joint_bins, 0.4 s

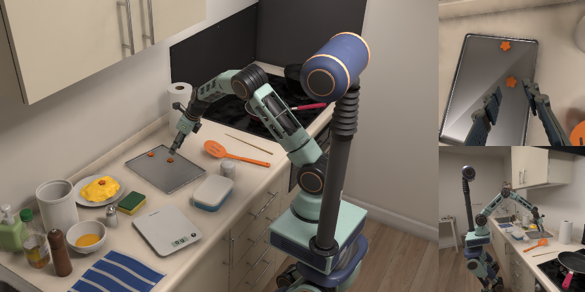R joints -5 42 -21 88 45 35 123, 691 -54 81, 41 12 -90, 27 -96 0, 44. Torso joints 350. Base. Camera -483 1178 1194, 51 -66 -55, -79 -61 0

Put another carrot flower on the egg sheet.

131 148 135 115 134 121 124 81 128 128 128 128
